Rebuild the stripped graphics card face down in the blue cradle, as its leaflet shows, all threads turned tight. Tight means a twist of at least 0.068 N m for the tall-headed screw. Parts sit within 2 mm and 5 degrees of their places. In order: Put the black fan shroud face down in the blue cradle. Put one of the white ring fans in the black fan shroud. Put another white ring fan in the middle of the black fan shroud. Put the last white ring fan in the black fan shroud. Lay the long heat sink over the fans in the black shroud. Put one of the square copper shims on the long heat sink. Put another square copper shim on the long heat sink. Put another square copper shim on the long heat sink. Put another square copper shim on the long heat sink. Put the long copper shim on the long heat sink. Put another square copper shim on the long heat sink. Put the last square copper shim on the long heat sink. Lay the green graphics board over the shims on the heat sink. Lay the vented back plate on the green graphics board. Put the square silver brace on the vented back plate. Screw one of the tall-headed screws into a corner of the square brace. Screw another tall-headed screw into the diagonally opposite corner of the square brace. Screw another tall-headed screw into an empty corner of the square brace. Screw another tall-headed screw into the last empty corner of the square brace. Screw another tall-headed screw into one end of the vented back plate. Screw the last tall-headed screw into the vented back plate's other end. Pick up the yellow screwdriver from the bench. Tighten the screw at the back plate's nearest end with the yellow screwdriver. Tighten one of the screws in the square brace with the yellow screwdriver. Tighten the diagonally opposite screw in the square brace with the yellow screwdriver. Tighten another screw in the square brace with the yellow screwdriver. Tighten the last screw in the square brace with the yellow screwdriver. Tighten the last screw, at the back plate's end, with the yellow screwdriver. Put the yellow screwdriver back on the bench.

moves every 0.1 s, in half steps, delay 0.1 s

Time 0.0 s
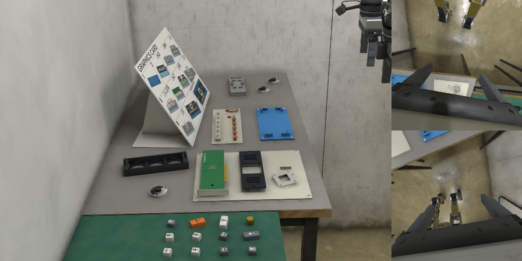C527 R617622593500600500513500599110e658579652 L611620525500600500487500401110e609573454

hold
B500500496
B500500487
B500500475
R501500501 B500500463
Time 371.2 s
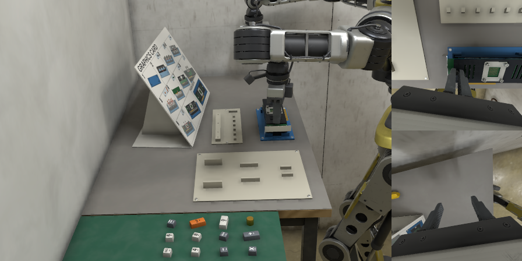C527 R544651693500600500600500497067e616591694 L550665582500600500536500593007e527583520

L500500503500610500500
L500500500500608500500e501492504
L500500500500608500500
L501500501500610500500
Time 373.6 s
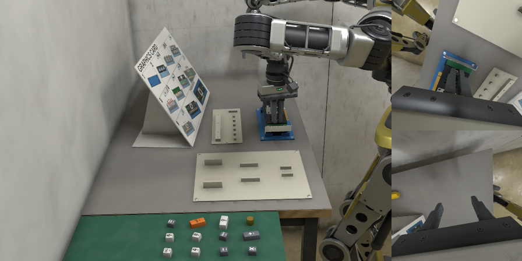C527 R544651693500600500600500497067e616591694 L550665582500600500401500485007e527577523

hold
hold
L500500500500492500500
L500500500500454500500
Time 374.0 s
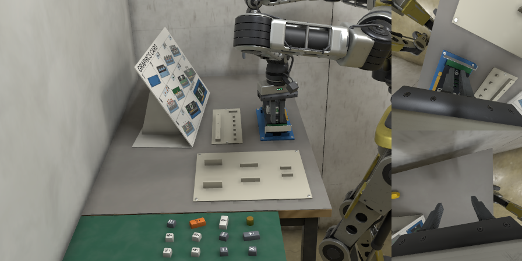C527 R544651693500600500600500497067e616591694 L550665582500600500401500485013e527577523

L500498500500414500500e500500497
L499500499500396500500
L500500500500392500500
L500500500500390500500e499502496
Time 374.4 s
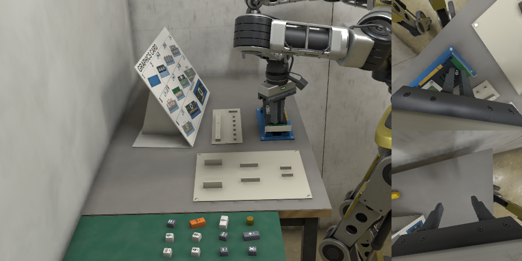C527 R544651693500600500600500497067e616591694 L550665582500600500417500445013e527577522

L500500500500390500500
L500500500501392501500
L500500500501392501500e500502500
L500500500501390499500
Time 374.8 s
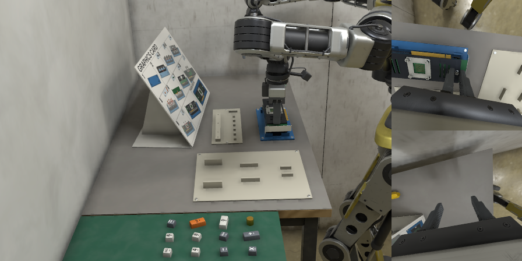C527 R544651693500600500600500497067e616591694 L550665582500600500494500400013e527579522

L500500500501390499500
L500500500500390500500e499504499
L500500500500392500500
L500500500500392500500
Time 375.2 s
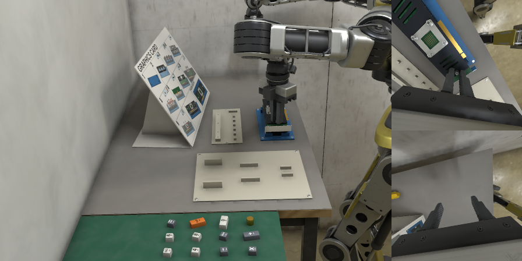C527 R544651693500600500600500497067e616590694 L550665582500600500569500428013e527579521

L500500500501390499500e500504494
L500500500500390500500
L500500500500392500500
L500500500500392500500e499504496
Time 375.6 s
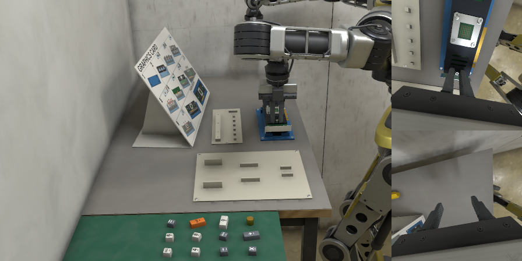C527 R544651693500600500600500497067e616591694 L550665582500600500600500502013e527581521

L500500500500390500500
L500500500500390500500
L500500500500392500500e499504496
L500500500500392500500
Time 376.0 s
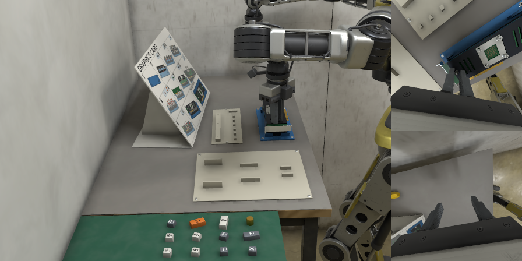C527 R544651693500600500600500497067e616591694 L550665582500600500567500575013e527583520

L500500500500390500500e500504500
L500502500500390500500
L500500500500392500500
L500500500500392500500e500504500
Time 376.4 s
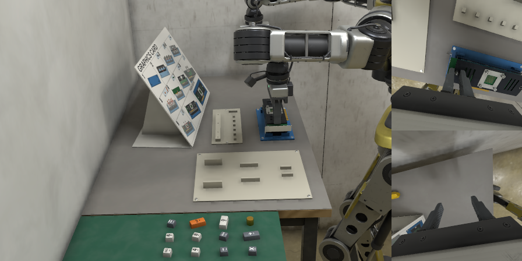C527 R544651693500600500600500497067e616591694 L550665582500600500501500600013e526584520

L500500500500398500500
L500500500500436500500
L500500500
L500500500500496500500
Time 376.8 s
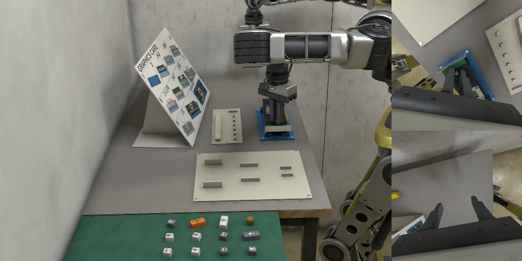C527 R544651693500600500600500497067e616590694 L550665582500600500432500573013e526585519

hold
hold
L500500500500548500487
L500500500500592500500e500492500
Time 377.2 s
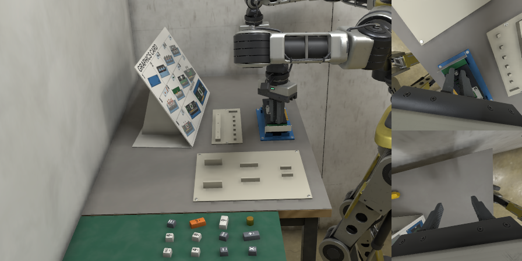C527 R544651693500600500600500497067e616590694 L550665582500600500429500570013e526585519

L500500500500608500500
L500500500500610500500e501490507
L500500500500610500500
L500500500500608500500
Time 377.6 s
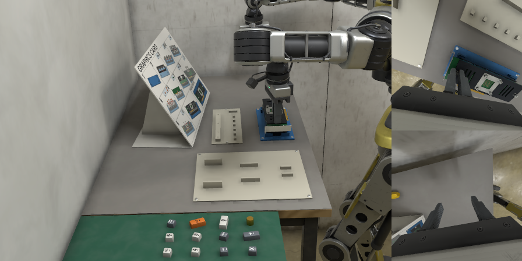C527 R544651693500600500600500497067e616591694 L550665582500600500496500600007e527583520

L500500500500608500500e500492500
L500500500500610500500
L500500500499610501500
L500500500500608500500e500492500
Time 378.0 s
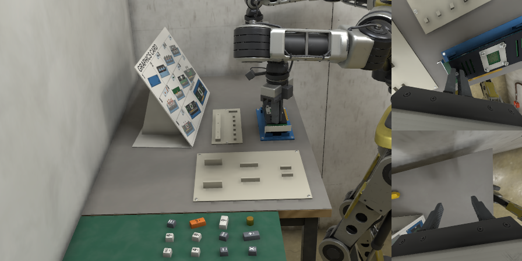C527 R544651693500600500600500497067e616591694 L550665582500600500570500571007e527582520

L500500500500608500500
L500500500500610500500e500492500
L500500500500610500500
L500500500500608500500e500492500
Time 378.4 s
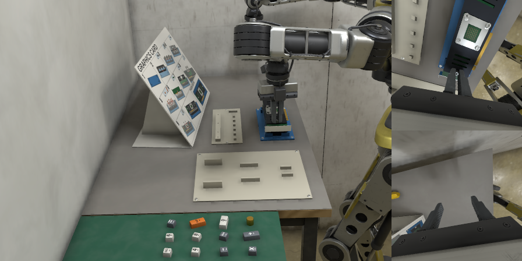C527 R544651693500600500600500497067e616591694 L550665582500600500600500497007e527581521

L500500500500608500500
L500500500500610500500e501492504
L500500500500610500500
L500500500500610500500
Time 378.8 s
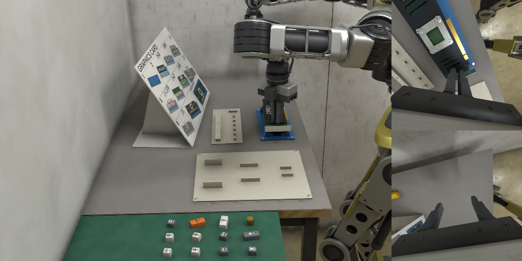C527 R544651693500600500600500497067e616591694 L550665582500600500566500424007e527579521

L500500500500610500500e500492500
L500500500501608501500
L500500500501608501500
L500500500500610500500e501492504
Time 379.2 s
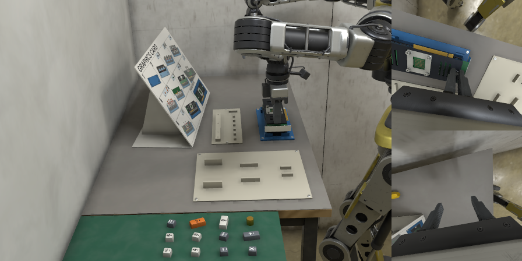C527 R544651693500600500600500497067e616590694 L550665582500600500489500401007e527578522

L500500500499610501500
L500500500499610501500
L500500500500610500500
L499500501500602500500e501494504
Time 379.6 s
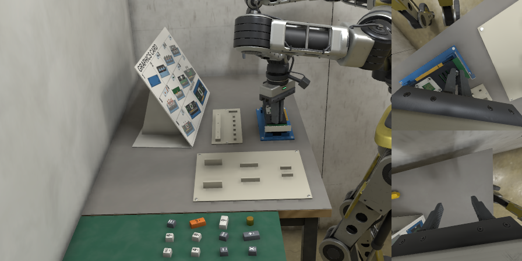C527 R544651693500600500600500497067e616590694 L550665582500600500426500432007e527577522

L500500500500564500500
hold
hold
hold
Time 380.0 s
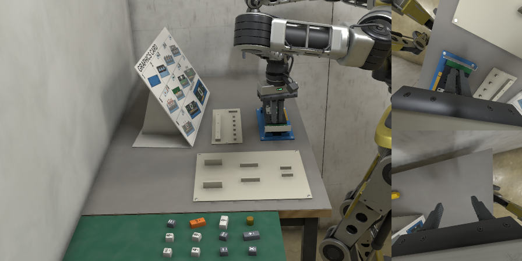C527 R544651693500600500600500497067e616590694 L550665582500600500401500485006e527576522

L501500501500500500510
L501500501500500500508
hold
hold
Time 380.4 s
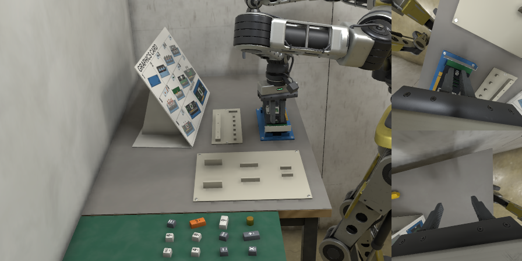C527 R544651693500600500600500497067e616590694 L550665582500600500401500485014e527576523

L500492500
L500476500
L497468503500492500500
L496470507500478500500
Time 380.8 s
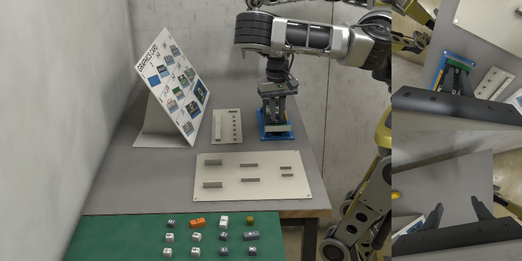C527 R544651693500600500600500497067e616590694 L550663582500600501401500485014e528575522

L494482511500468500500
L494494514500464500500
L494500514500464500500
L495502513500464500500e500494517
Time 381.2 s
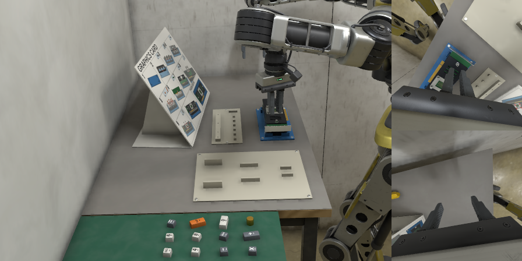C527 R544651693500600500600500497067e616590694 L549658585500600501408500461014e528573522

L493504513500464500500
L493502513500464500500
L495502513499464499500
L494502514500462500500
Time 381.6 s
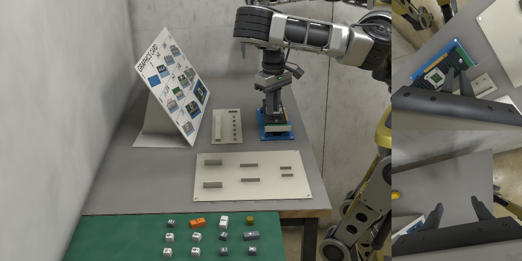C527 R544651693500600500600500497067e616590694 L548659588500600500422500438014e528573525

L494504514500464500500
L494504514500464500500
L494502514500464500500
L493502513500464500500e500496511
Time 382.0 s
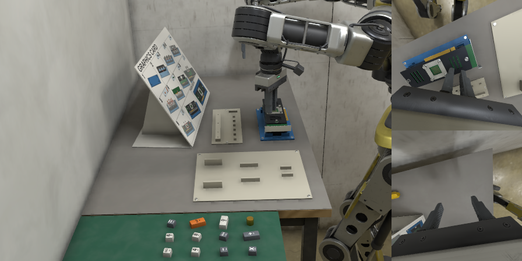C527 R544651693500600500600500497067e616590694 L546660591500600500442500418014e527574528

L494502511500464500500e501494513
L495502513503464500500
L494502514503464500500
L494502514500464500500
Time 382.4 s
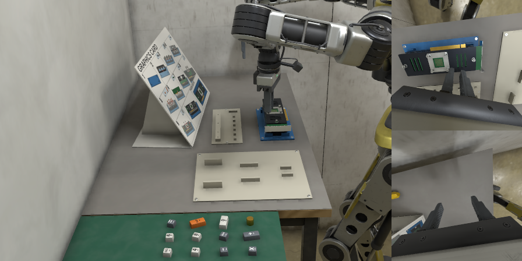C527 R544651693500600500600500497067e616591694 L545660593500600500464500407014e527573531

L494502514500464500500
L494502514500464500500
L494504511500464500500
L494504511500464500500
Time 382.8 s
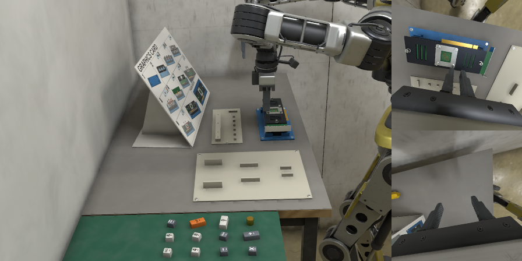C527 R544651693500600500600500497067e616591694 L544661597500600500494500400014e527574534

L494502514500464500500e501496516
L494502514500464500500e501494516
L493502513500464500500e501498513
L495504513500464500500e501500513
